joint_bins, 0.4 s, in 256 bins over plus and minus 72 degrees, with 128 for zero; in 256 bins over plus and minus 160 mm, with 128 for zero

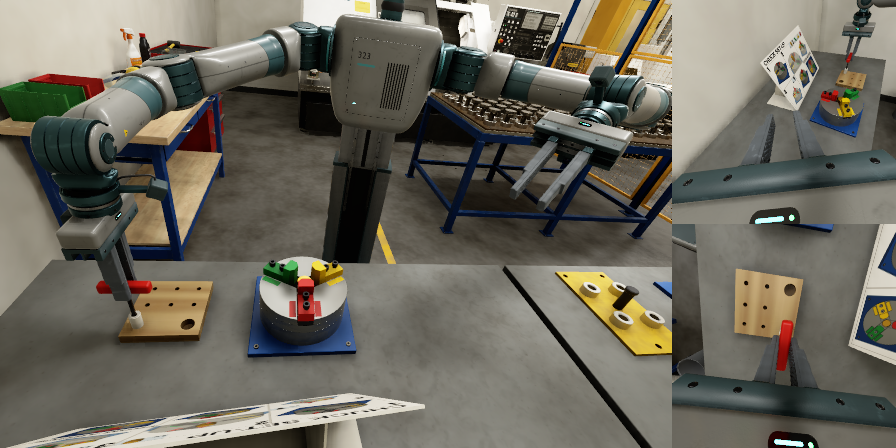R joints 79 34 -77 48 -102 89 -89, 779 -404 120, 0 0 -100, 98 21 0, 17. L joints 87 69 -80 119 -97 40 10, 658 247 353, 61 -57 -54, -68 -73 -1, 32. Torso joints 823. Base. Camera 1147 -49 567, -83 -2 -56, -10 99 12

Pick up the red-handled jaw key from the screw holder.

135 130 129 133 130 136 129 0 128 128 128 128 128 128 128 65 128 128 128 128
